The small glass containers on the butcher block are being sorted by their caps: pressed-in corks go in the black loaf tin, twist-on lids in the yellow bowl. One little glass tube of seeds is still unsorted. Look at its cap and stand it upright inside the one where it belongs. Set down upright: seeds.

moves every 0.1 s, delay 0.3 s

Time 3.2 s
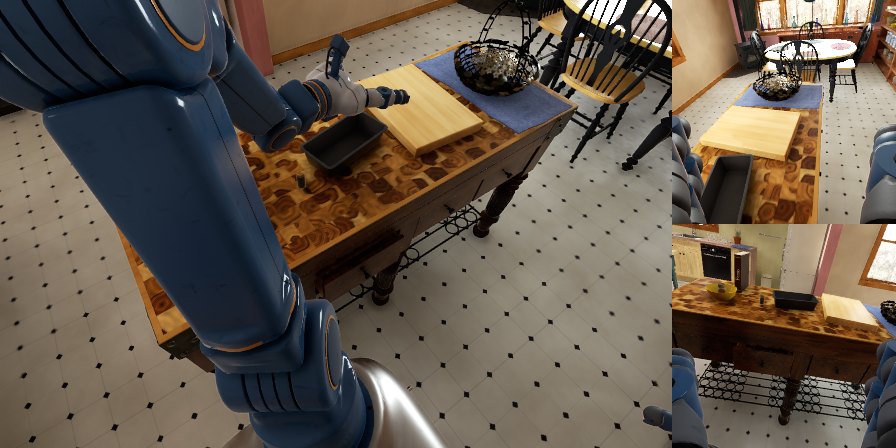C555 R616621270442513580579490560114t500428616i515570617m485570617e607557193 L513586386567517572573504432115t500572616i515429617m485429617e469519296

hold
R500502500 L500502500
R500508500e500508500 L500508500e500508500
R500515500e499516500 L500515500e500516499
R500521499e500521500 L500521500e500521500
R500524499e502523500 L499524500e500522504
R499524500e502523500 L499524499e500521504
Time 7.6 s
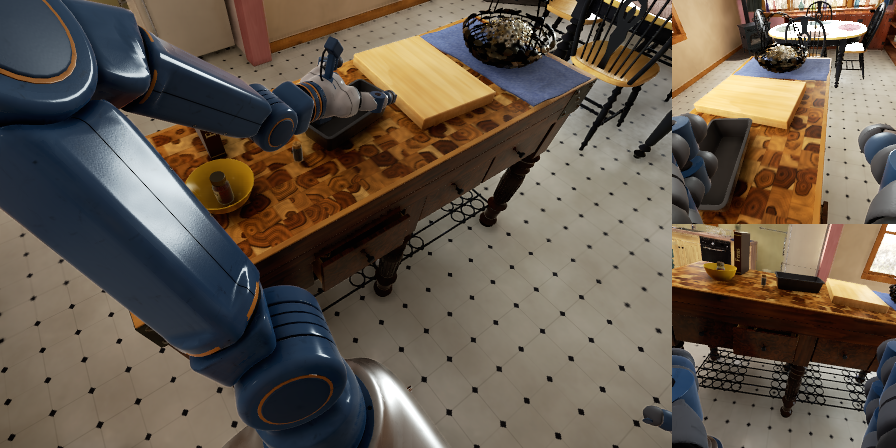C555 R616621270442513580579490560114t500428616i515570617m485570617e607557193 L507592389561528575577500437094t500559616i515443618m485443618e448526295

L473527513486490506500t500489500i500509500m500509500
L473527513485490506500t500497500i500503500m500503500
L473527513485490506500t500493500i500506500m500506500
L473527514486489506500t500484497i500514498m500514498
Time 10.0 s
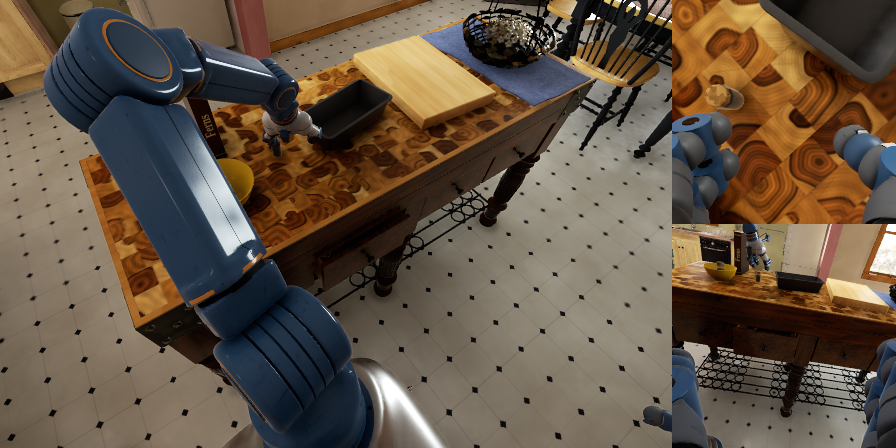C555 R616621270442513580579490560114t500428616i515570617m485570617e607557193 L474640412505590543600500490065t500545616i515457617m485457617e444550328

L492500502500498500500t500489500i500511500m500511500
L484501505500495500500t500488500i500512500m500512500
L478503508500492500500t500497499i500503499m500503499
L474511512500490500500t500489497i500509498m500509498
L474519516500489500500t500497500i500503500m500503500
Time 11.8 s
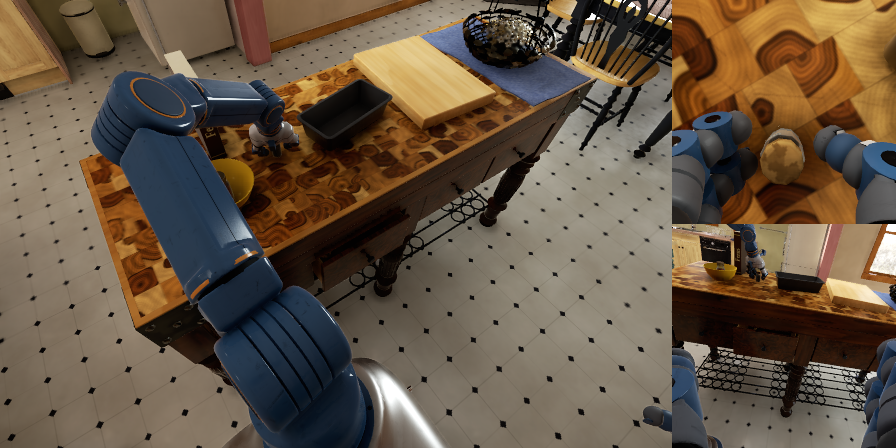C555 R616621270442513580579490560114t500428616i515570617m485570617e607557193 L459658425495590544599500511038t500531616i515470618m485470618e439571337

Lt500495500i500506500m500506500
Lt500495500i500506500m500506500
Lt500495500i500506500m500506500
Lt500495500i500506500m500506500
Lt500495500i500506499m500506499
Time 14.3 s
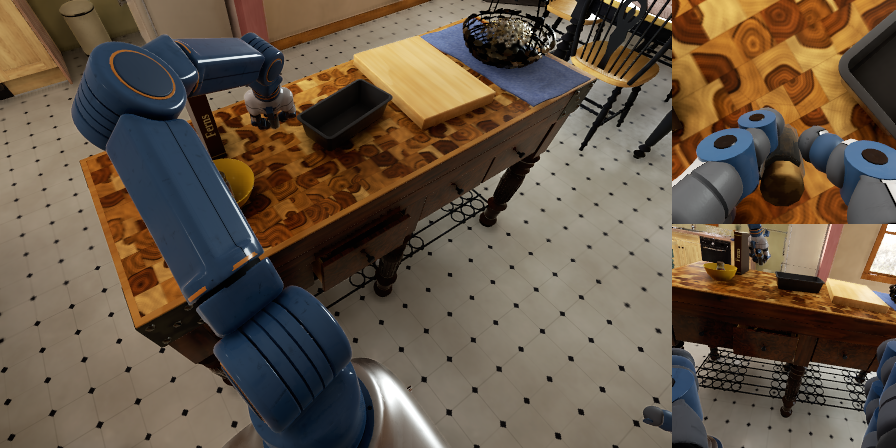C555 R616621270442513580579490560114t500428616i515570617m485570617e607557193 L462633427494590542599500514013t500521616i515492620m484480618e441561334

L542505526498496501500t500497498m502507497
L541508525498496501500i499500500
L539508524499496501500t500496498e544533524
L533507520499497501500
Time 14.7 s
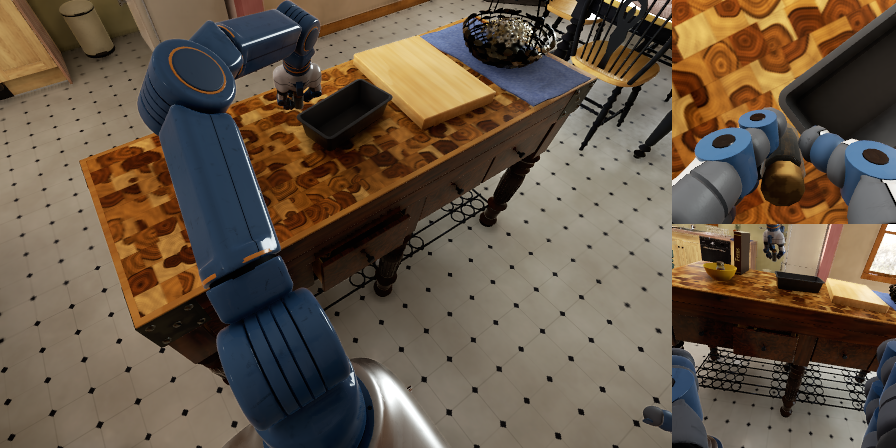C555 R616621270442514580580490560114t500428616i515570617m485570617e607557193 L481629438490592538598502521013t500521616i516493619m484480618e458568346

L525505516499497500500i499501500
L516502511i499500500m503507497
L509501506t500497499
L503500503
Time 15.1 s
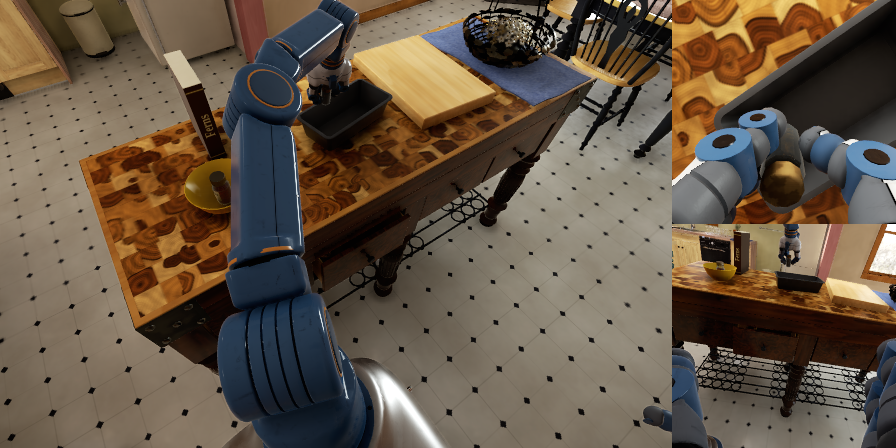C555 R616621270442514580580490560114t500428616i515570617m485570617e607557193 L496632447488593535597503526012t500521616i515492619m484480618e477581355

hold
hold
hold
L501502499500498499500
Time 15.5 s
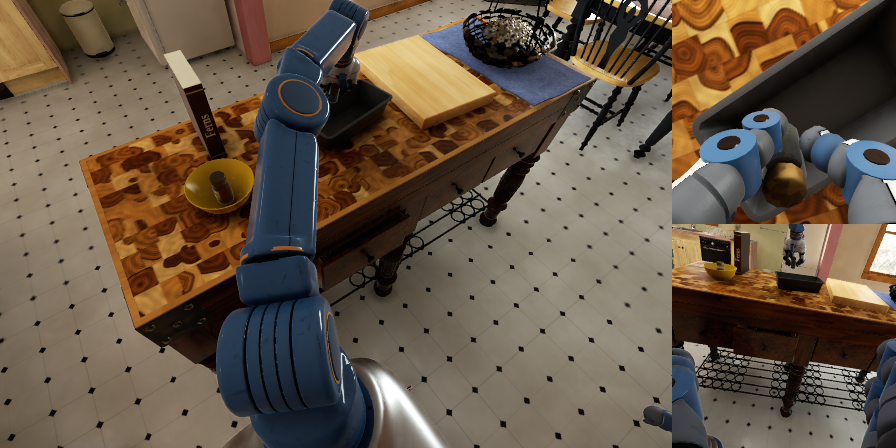C555 R616621270442513580580490560114t500428616i515570617m485570617e607557193 L498633449488593535597503526012t500522616i515493619m485480618e483583356

L502506497499497498500
L504511495498495496500
L505516494497492494500
L506521492496489493500i499498501m501506497
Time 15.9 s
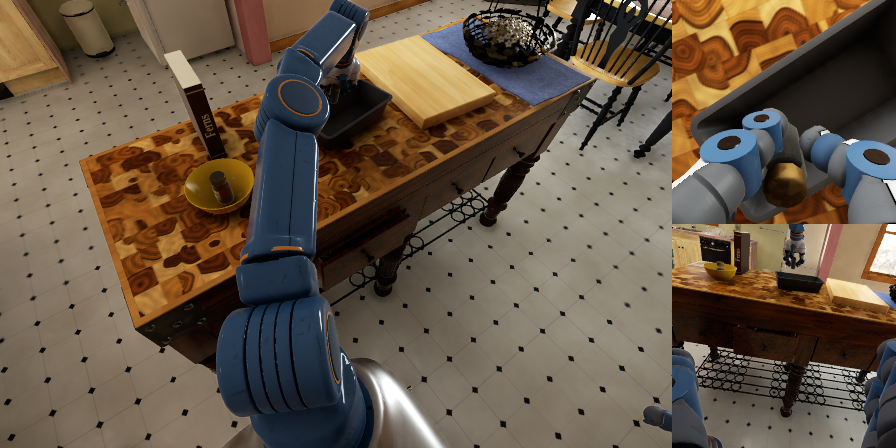C555 R616621270442513580579490560114t500428616i515570617m485570617e607557193 L499634449488593534596502528012t500522616i515493619m485480618e482584356

L506526492495488492500
L505528493495487491500
L503528495495488491500
L502524497496491493500
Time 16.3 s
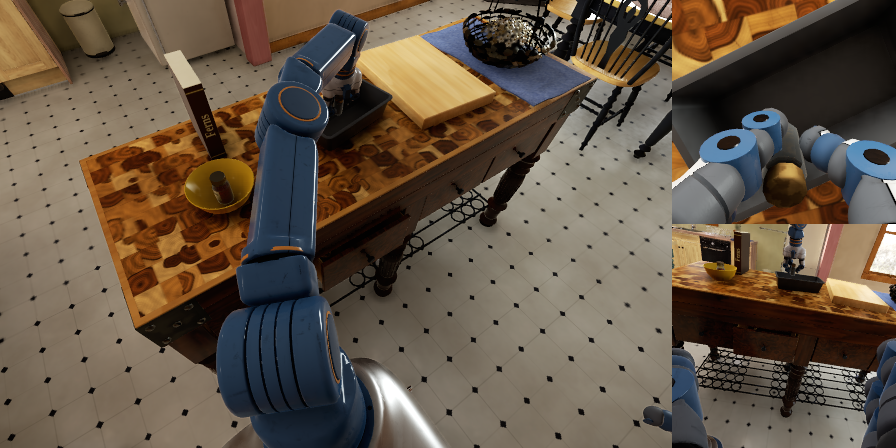C555 R616621270442513580579490560114t500428616i515570617m485570617e607557193 L502643446493596527590494543013t500522616i515493619m484480618e483588357

L501520499498493495500t500497499m502505498
L500514500
L500509500500499499500m502506497
L500506500i500501500
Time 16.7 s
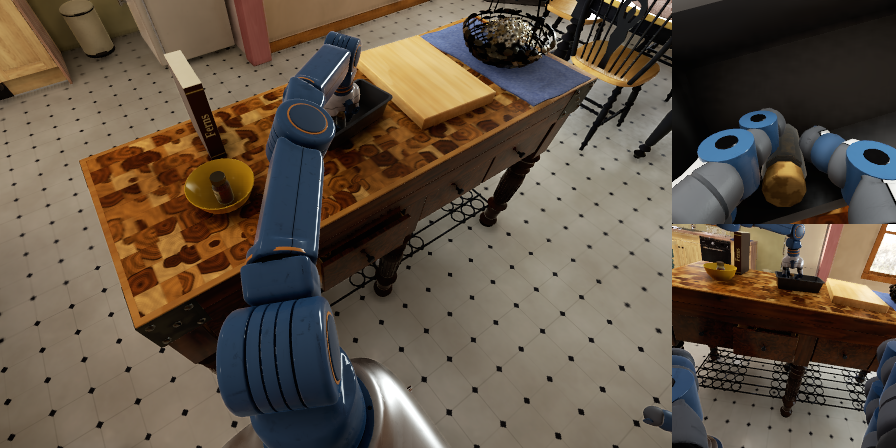C555 R616621270442513580580490560114t500428616i515570617m485570617e607557193 L503654444500598521582487556013t500522616i515492620m484480618e485596357

L500505499
hold
hold
Lt500496498i499500500
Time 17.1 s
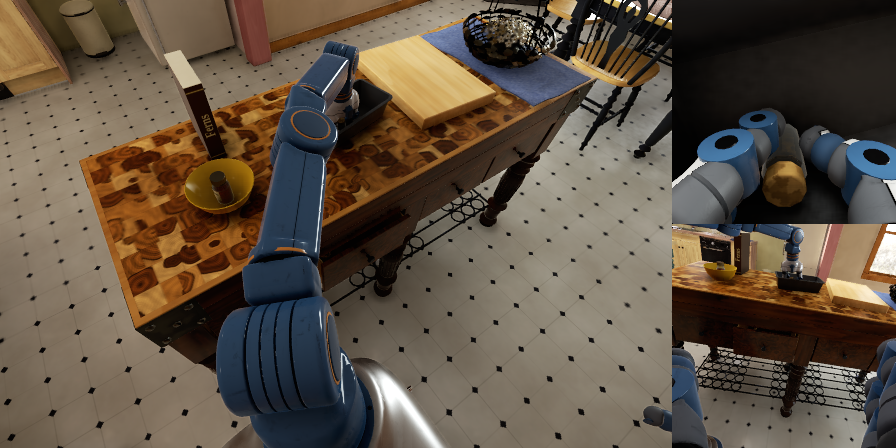C555 R616621270442513580580490560114t500428616i515570617m485570617e607557193 L503658444501598521581487557013t500522616i515492620m484481618e486598357

hold
Lt500497499m502504498
Lt500499500i500501500m501502499
Lt500501500i500500499m500499500
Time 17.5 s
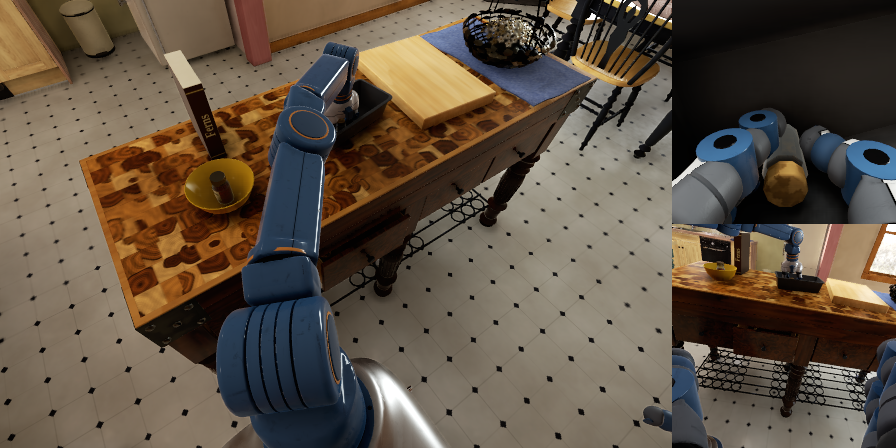C555 R616621270442513580579490560114t500428616i515570617m485570617e607557193 L503658444501598521581487557013t500522616i515492620m484481618e485598357

Lt500502500i500497497m500499500
Lt500502500m500498500
Lt500503500i500494498m500497500
L500500500t500506500i500488500m500494500
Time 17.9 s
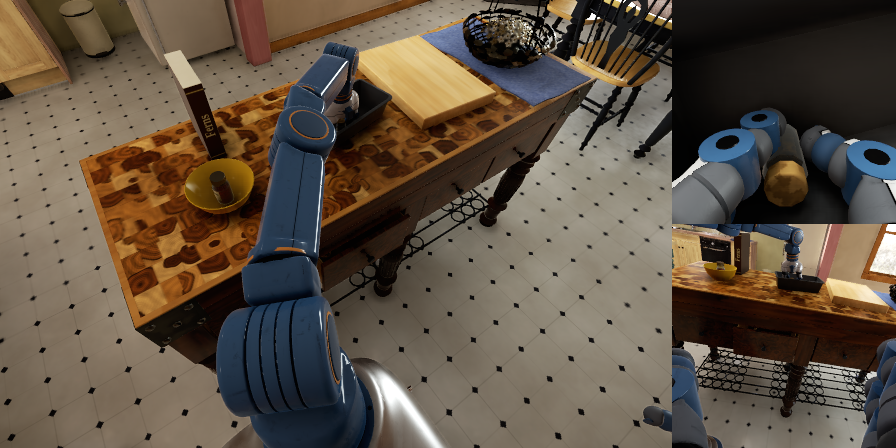C555 R616621270442513580579490560114t500428616i515570617m485570617e607557193 L503658444501598521581487557014t500523616i515492619m484480618e485598357

Lt500510500i500479501m501490500
Lt500508500m501492500
Lt500504499i500485500
hold
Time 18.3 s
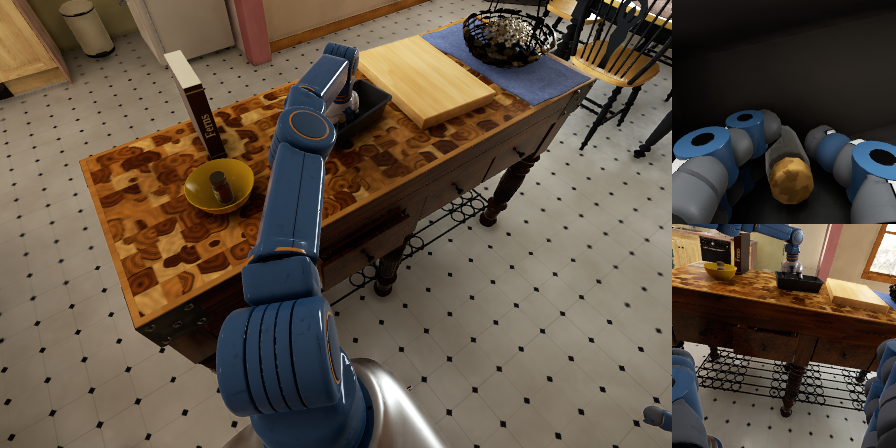C555 R616621270442513580579490560114t500428616i515570617m485570617e607557193 L503658444501598521581487557022t500527616i515487617m484476618e485598357

hold
hold
L500496500
L500490500
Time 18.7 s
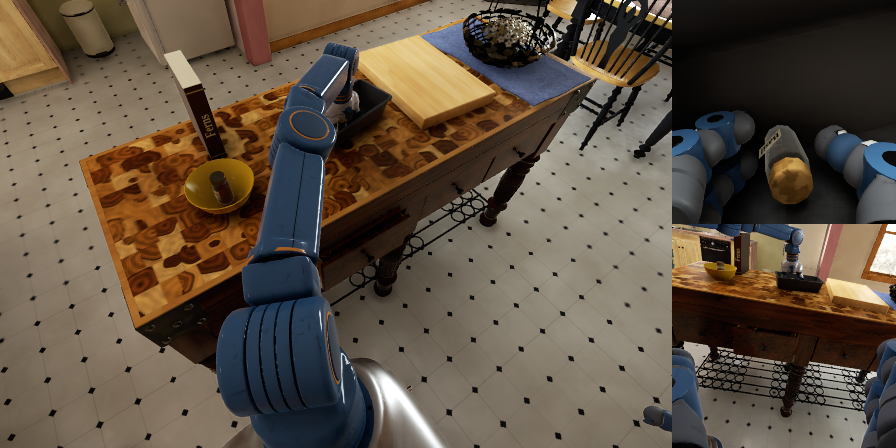C555 R616621270442513580579490560114t500428616i515570617m485570617e607557193 L503658444501598521581487557039t500532616i515471617m485470618e485598357

L500482500
L500474500
L500464499501501500500
L500457497502502500500
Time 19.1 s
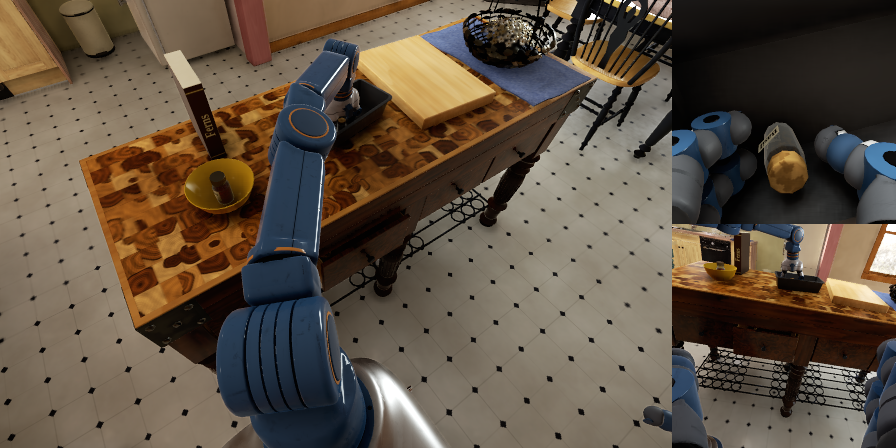C555 R616621270442513580579490560114t500428616i515570617m485570617e607557193 L503655444501598521581487557040t500532615i515470617m485469618e485597357

L498457492504503500500
L497462486505505500500
L497467484505505499500
L498473485505504499500
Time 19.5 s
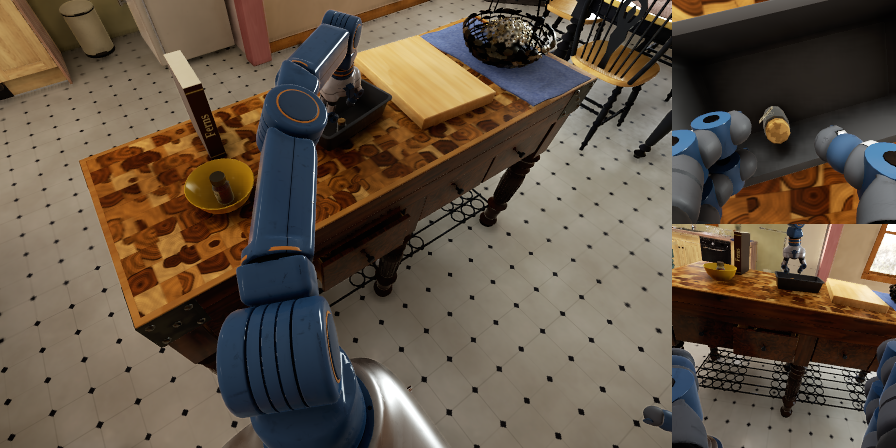C555 R616621270442513580579490560114t500428616i515570617m485570617e607557193 L503636443501597525583485554040t500532615i515470617m485469618e478584356

L499481488504503500500
L499488492502502500500
L499494496
hold
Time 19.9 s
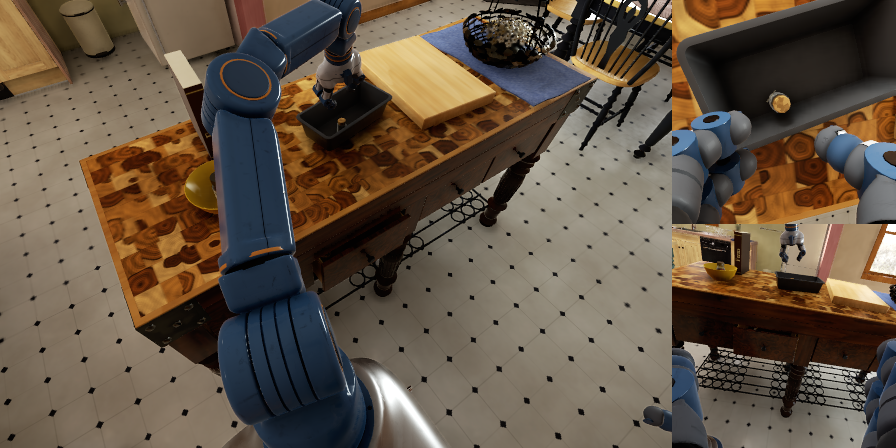C555 R616621270442513580579490560114t500428616i515570617m485570617e607557193 L502624436503595532586481548040t500532615i515470617m485469618e465571350

hold
hold
hold
hold
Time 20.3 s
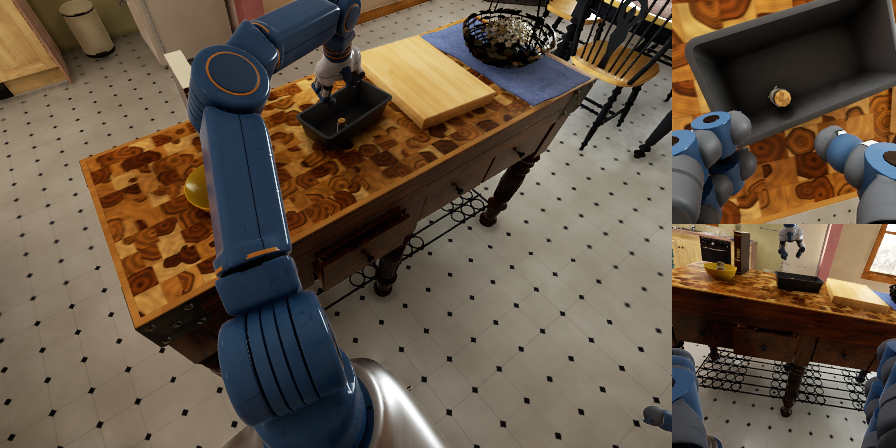C555 R616621270442513580579490560114t500428616i515570617m485570617e607557193 L502623435504594532586480547040t500532615i515470617m485469618e464570349

hold
hold
hold
hold
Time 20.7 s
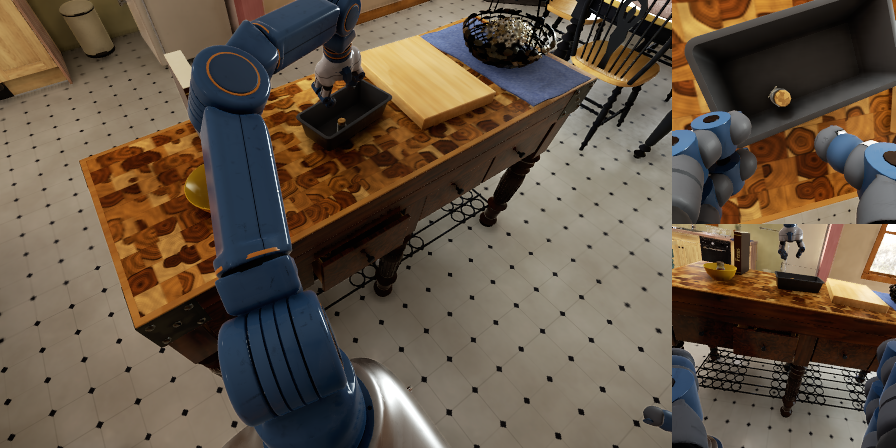C555 R616621270442513580579490560114t500428616i515570617m485570617e607557193 L502623435504595532586480547040t500532615i515470617m485469618e464570349

hold
hold
hold
hold
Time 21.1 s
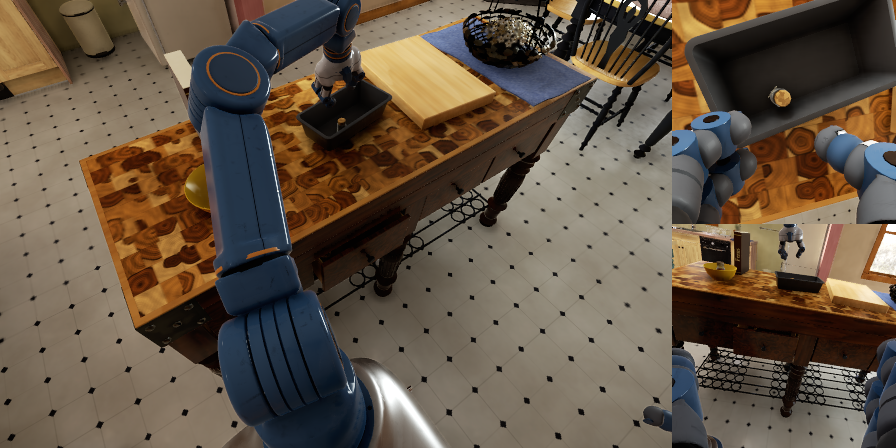C555 R616621270442513580579490560114t500428616i515570617m485570617e607557193 L502623435504595532586480547040t500532615i515470617m485469618e464570349

done
